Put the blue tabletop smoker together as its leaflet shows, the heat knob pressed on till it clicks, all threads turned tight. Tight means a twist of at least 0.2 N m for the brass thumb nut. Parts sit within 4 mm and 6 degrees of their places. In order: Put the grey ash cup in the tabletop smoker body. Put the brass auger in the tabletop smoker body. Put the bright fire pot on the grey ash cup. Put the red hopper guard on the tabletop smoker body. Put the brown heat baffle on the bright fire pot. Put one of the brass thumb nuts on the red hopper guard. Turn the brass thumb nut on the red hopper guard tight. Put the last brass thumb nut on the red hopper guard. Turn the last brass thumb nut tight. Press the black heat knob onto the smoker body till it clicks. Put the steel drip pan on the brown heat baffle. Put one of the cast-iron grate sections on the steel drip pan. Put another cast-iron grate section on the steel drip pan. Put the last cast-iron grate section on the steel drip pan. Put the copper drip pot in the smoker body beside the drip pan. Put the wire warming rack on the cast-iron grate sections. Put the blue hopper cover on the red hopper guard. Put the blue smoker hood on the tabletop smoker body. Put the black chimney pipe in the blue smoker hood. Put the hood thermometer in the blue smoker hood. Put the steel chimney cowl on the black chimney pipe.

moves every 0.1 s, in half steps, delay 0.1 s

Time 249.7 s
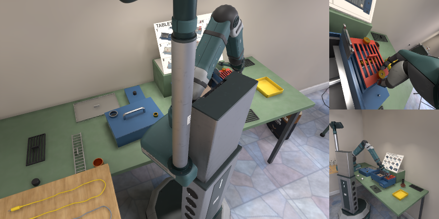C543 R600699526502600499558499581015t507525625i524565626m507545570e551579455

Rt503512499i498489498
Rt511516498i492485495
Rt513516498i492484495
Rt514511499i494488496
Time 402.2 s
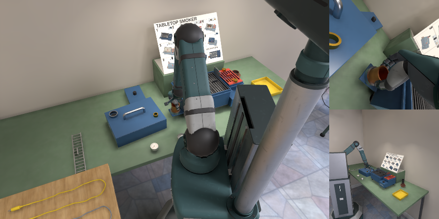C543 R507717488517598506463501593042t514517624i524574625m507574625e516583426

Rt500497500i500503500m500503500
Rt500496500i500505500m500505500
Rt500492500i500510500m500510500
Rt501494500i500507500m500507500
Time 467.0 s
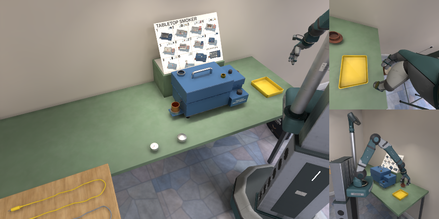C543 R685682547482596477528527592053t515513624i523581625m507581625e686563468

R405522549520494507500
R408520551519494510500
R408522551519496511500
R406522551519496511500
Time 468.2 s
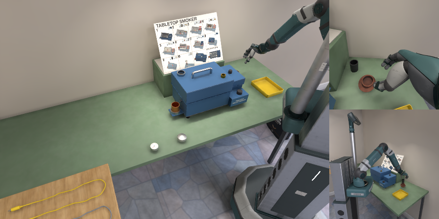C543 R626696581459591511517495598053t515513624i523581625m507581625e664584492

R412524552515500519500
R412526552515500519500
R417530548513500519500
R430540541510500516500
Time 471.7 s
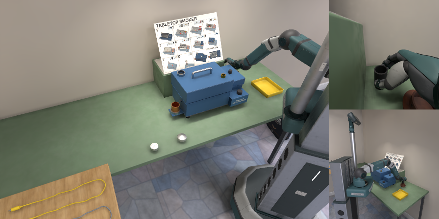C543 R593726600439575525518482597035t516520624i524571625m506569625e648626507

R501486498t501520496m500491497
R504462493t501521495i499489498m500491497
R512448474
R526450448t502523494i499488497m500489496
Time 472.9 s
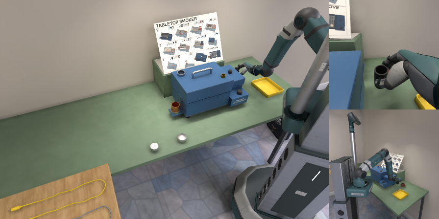C543 R615714560440575526520482596033t515521624i524570625m507568625e653597498

R546506407500500500500
R543518412500502500500
R535532429
R524544450
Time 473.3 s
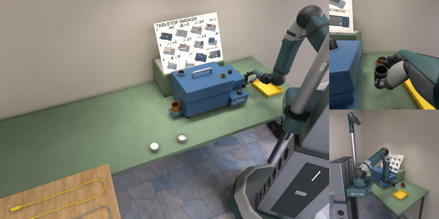C543 R624717543440575527521482596033t515521624i524570625m507568625e654596497

R513546472
R505538486
R501524496
hold
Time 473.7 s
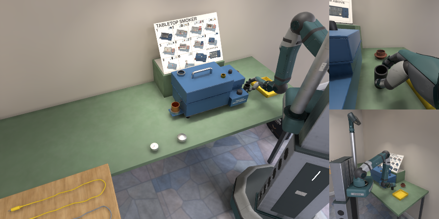C543 R627725538440575527521482596033t515521624i524570625m507568625e653604502

hold
hold
Rt503523494i498489497m499490497
Rt501508499i499496499m500497499
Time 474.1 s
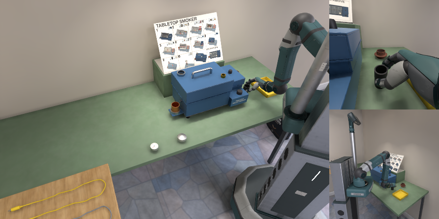C543 R627726538440575527521482596033t516522624i524570625m507568625e652605502

Rt500499500i500501500m500501500
Rt499497500i500503500m500503500
Rt499495500i500505500m500505500
Rt499493500i500508500m500509500
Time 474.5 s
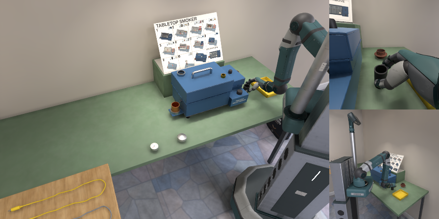C543 R627726538440575527521482596038t516519624i524573625m507571625e652605502

R500500500t499495500
Rt500498500i500503500
Rm500501500
Rt500501500i500499500
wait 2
R500474500t500498500i500502500m500503500
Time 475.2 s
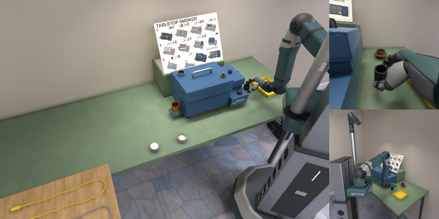C543 R627726538440575527521482596049t515514624i524579625m507579625e652605502

R500448500
R500424500499498498500
R500416500498496492500
R496428501497490482500
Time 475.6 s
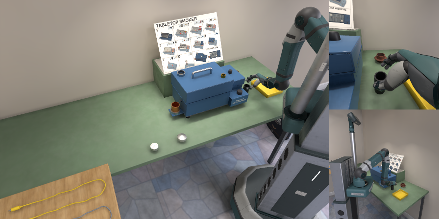C543 R627716538440576527520482596053t515513624i524581625m507581625e655595497

R496448501497484474500
R494472502497482472500
R494490502494482470500
R495500503494480470500
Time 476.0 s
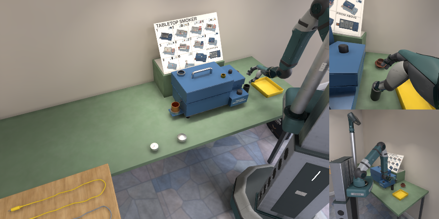C543 R626705538452585520508481598054t515513624i524581625m507582625e659580486

R497502503497478472500
R496502501497478472500
R496502501495478472500
R494500502495478474500
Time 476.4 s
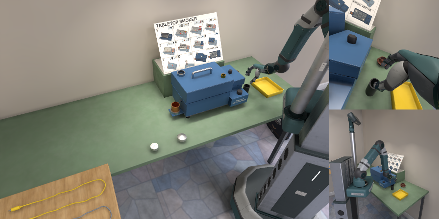C543 R626706538469594511488485598054t515513624i524581625m507582625e660577483

R494502502495476474500
R494504502495476474500
R497508503496476476500
R496522501494478479500
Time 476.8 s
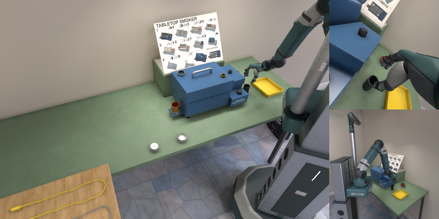C543 R626706538487599504469492595054t515513624i524581625m507582625e660575481

R496536501495482483500
R498542501497488490500
R500540500499494496500
R500524500
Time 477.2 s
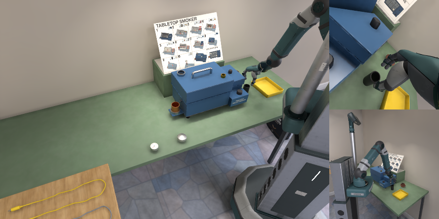C543 R626713538499600500456500590054t515513624i524581625m507582625e657579484

R500508500500500500500
hold
hold
hold
R500512500
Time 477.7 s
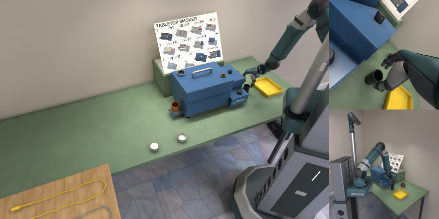C543 R626716539500600500455500589054t515513624i524581625m507582625e656581486

R500526500
R498532501
R498532501
R500526500
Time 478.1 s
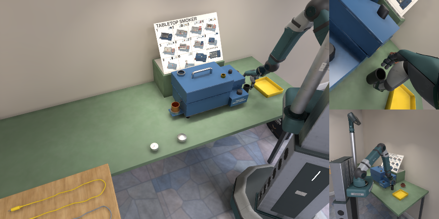C543 R625721539500600500455500589054t515513624i524581625m507582625e655585489

R502518499
R502510499
hold
hold
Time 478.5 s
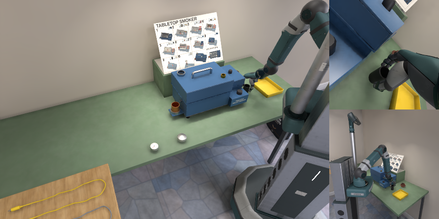C543 R625725539500600500455500589054t515513624i524581625m507582625e654588491

hold
Rt500505500i500495500m500495500
hold
Rt500505500i500495500
Rt500504500i500495500m500495500
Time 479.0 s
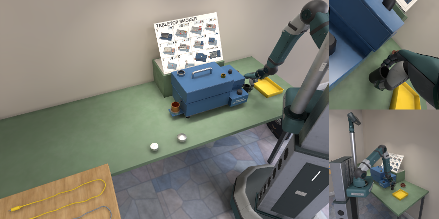C543 R625725539500600500455500589046t515516624i524577625m507578625e654588491

Rt500504500i500495500
Rt500504500i500495500m500495500
Rt500504500i500495500m500495500
Rt500504500i500499500
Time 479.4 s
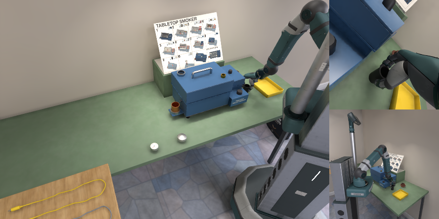C543 R625725539500600500455500589037t515520624i524572626m507573625e654588491

Rt500499500m500495500
Rt500507499i499496499m500498499
Rt501519496i499489498m499493498
Rt502529492i498486497m499489496
R500484500
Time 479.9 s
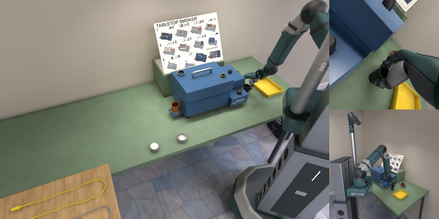C543 R625725539500600500455500589034t515521625i524570625m507570625e654588491

R500458500t503528491i498484496m500487495
R500430500t503528491m500486495
R500408500t503530490i498483495m500485495
R500396500t503531490i497482495
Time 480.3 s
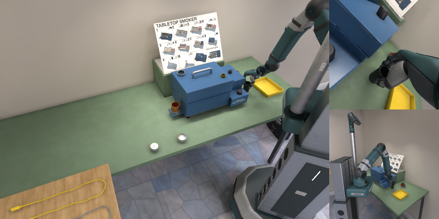C543 R625717539500600500455500589032t515523624i525570626m506570625e656582487

R500390500
R491390498500498500500t503531489
R478392495500494500500
R457402493499490498500
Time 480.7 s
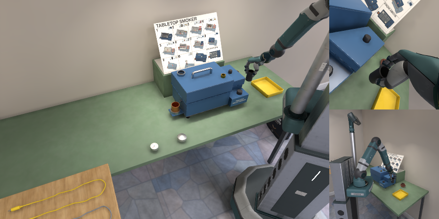C543 R625694538499600500455499589031t515523624i524569626m507569625e664568471

R431418489499484498500
R412436486500482500500
R400448482498480501500
R396454481498480501500
